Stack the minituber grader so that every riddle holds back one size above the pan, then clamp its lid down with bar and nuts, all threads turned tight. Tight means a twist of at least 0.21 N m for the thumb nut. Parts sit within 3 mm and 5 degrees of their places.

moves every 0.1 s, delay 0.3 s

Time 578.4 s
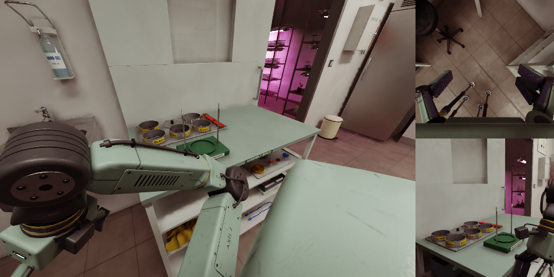C531 R431580281461592499521510597120e513579324 E448530

hold
R500497500
R500490500e500490500
R500482500e499482500
R500478500e499478500
R500479500e500479500
R500485500e502484500
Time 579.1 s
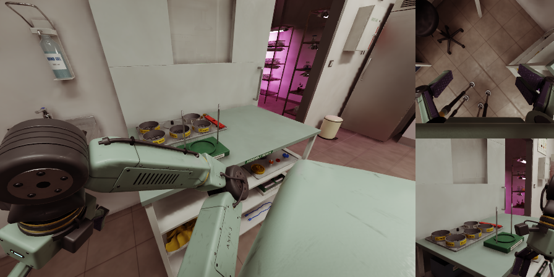C531 R431579281461592499521510597120e513579324 E448530

R500493500
hold
hold
hold
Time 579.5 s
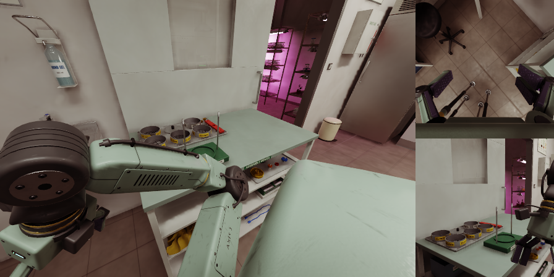C531 R431580281461592499521510597120e513579324 E448530

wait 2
B500499499
B501496498
B502492497
B503489496
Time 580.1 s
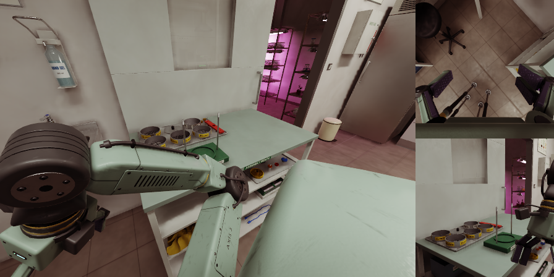C531 R431580281461592499521510597120e513579324 E448530

B503486495
B504483493
B505480492
B505478491
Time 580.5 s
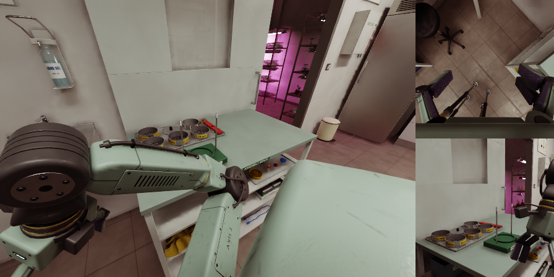C531 R431580281461592499521510597120e513579324 E448530

B506475490
B507472489
B507469487
B507467486
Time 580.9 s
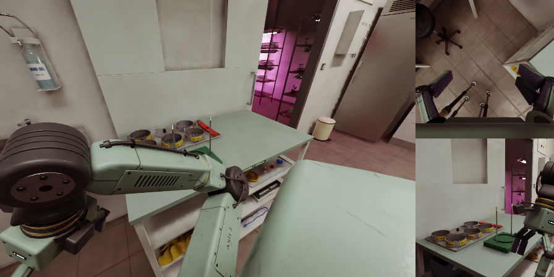C531 R431580281461592499521510597120e513579324 E448530

B508465486
B509463485
B509461484
B509459483
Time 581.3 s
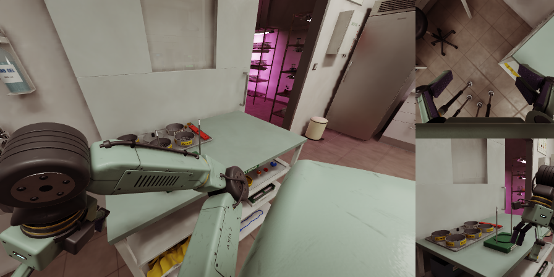C531 R431580281461592499521510597120e513579324 E448530

B509459484
B510457483
B510456482
B510455482
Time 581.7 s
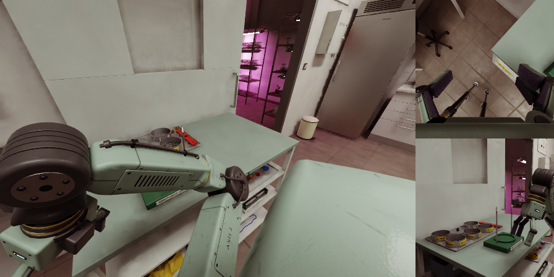C531 R431580281461592499521510597120e513579324 E448530

B510454481
B510455482
B510455482
B511455482
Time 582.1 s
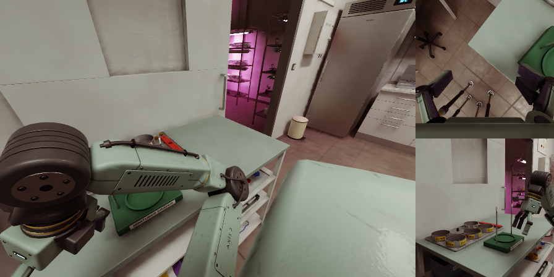C531 R431580281461592499521510597120e513579324 E448530

B510455482
B510455481
B510456482
B510458483
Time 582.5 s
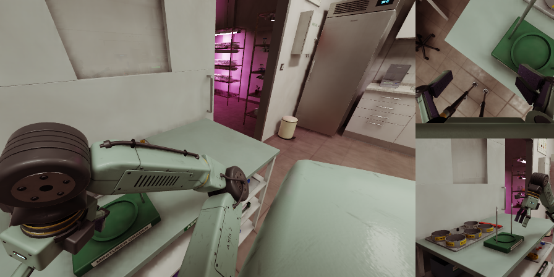C531 R431580281461592499521510597120e513579324 E448530

B509459484
B509461484
B509462484
B508464485
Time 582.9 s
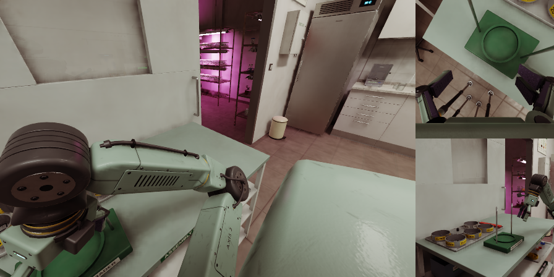C531 R431580281461592499521510597120e513579324 E448530

R500500500 B508466487
B507469488
B507471488
B506473489
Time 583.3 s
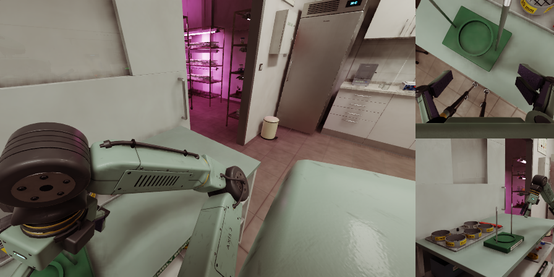C531 R431580281461592499521510597120e513579324 E448530

B506476490
B505479491
B504482493
B503485494
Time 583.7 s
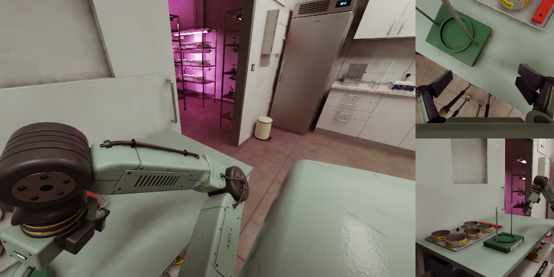C531 R431580281461592499521510597120e513579324 E448530

B503488495
B503491496
B502494498
hold
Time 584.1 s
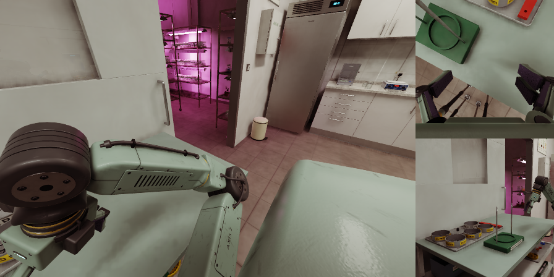C531 R431580281461592499521510597120e513579324 E448530

hold
hold
hold
hold
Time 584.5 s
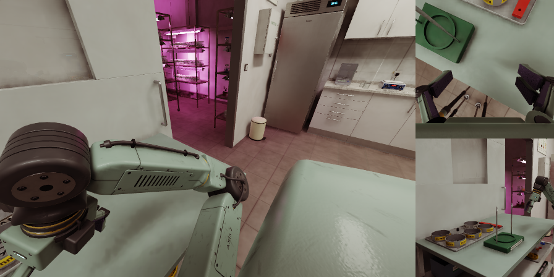C531 R431580281461592499521510597120e513579324 E448530

E505501
E525505
E556511
E590518
E617524
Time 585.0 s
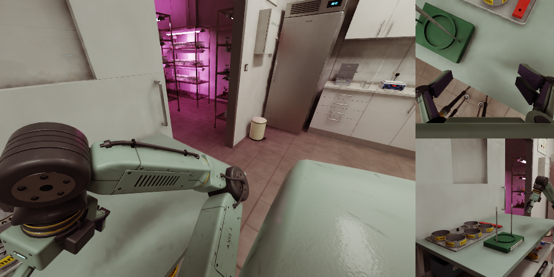C531 R431580281461592499522510597120e513579324 E448530

E629527
E625526
E605521
E572514
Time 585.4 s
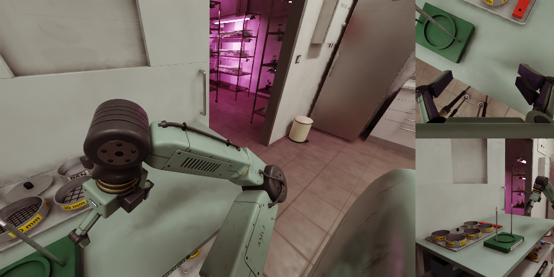C535 R452578300463592512551510585120e543577315 E467534

hold
hold
hold
hold
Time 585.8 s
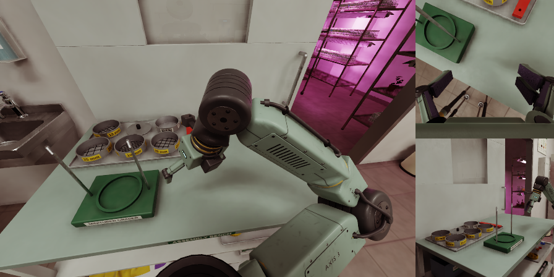C540 R490576315472592527584510553120e578575286 E494539

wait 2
R499500501500500500460
R497501507500500500460e500491497
R493502516500501500460e501480493
R487503528501502499460e499468495
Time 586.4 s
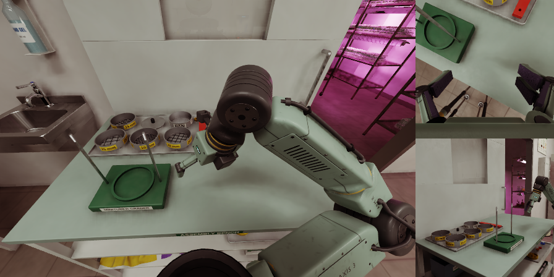C541 R495576315474592529587510548120e581575281 E497540

R482504539501502499460e492470510
R480505546501502499460e486481525
R478506548501502499460e482488533
R477506550502503500460e478489534
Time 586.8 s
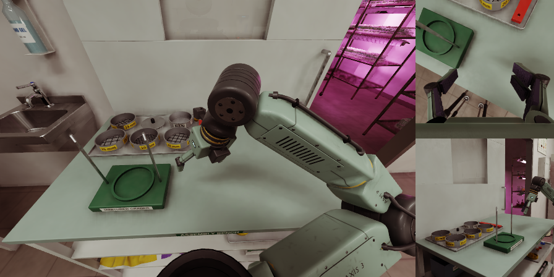C541 R492577322475592529588509546101e581567280 E497540

R477505549502503500460e478491532
R477505550502503499468e476491532
R477506551502503499500e473492532
R477506550502503499500e472495531
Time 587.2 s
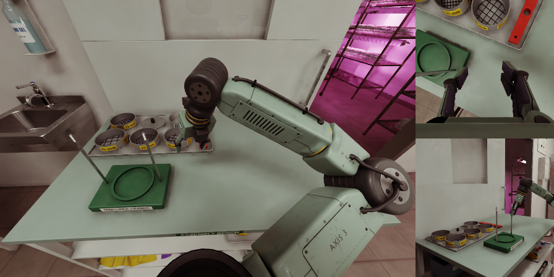C541 R483579343477593530590508543065e573560293 E497540

R477505550502503499500e471495529
R476505550502503499500e468502531
R477506550502502499500e466505530
R477506549502502499500e466502526
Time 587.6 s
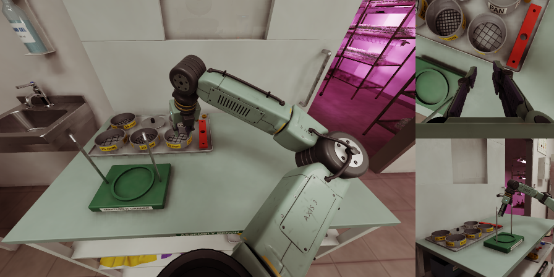C541 R474582364480593532592506540033e562556306 E497540

R477505549502503500500e464499524
R476505550502503500500e461499523
R477506550502503499500e459500521
R477506549502503499500e456501520
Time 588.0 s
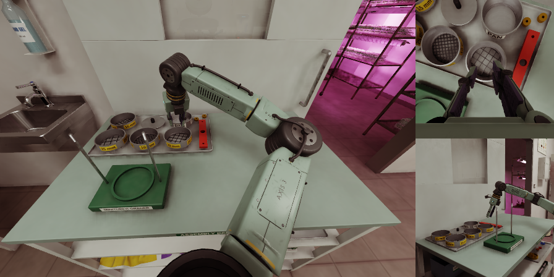C541 R464584385483592534593504536033e547557319 E497540

R477506549502503499500e454501517
R479506545503502499500
R480507540503502499500
R486512528
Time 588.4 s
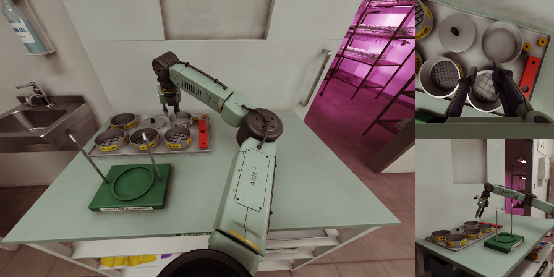C541 R455587407486592536595502532033e529557329 E497540

R491515518
R496513509
R498510502
R499505500
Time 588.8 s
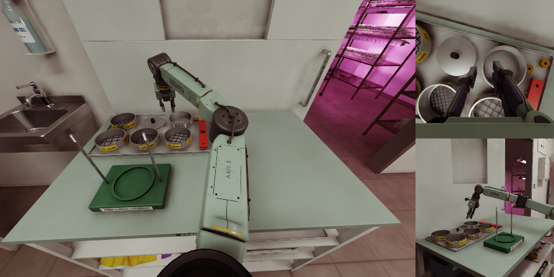C541 R447590423488592538595500530033e511558334 E497540

hold
hold
hold
R500505499500501500500
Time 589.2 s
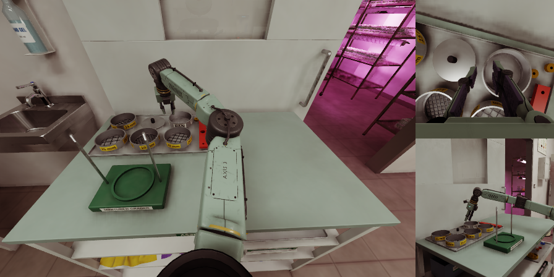C541 R446595426488591539596500530033e510561334 E497540

R499511498
R499518498
R499523498e507509500
R499523498e505508501
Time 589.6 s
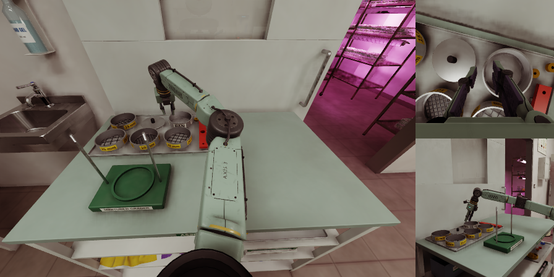C541 R446596425488591539596500529033e510561335 E497540

R500519499500500501468e505508501
R500513500
R500508500500500500500
hold
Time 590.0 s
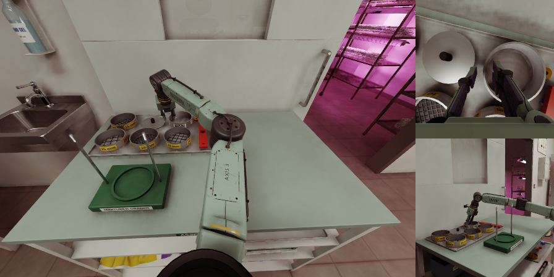C541 R446605424488591539596500529033e512565335 E497540

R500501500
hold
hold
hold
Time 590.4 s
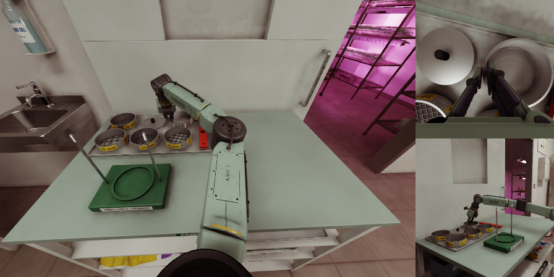C541 R446608424488591539596500529009e513567335 E497540

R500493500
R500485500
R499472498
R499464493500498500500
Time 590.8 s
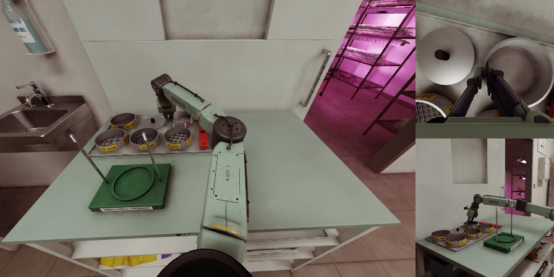C541 R446608424488591539596501529008e513567335 E497540

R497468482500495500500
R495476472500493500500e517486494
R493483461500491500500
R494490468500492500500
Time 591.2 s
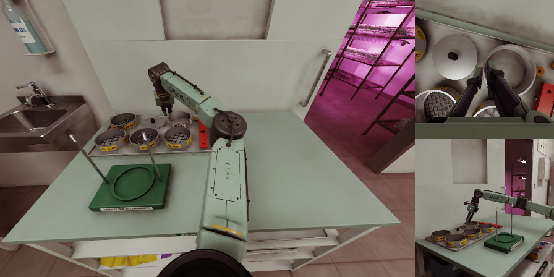C541 R445596422487591539595501531007e512562334 E497540

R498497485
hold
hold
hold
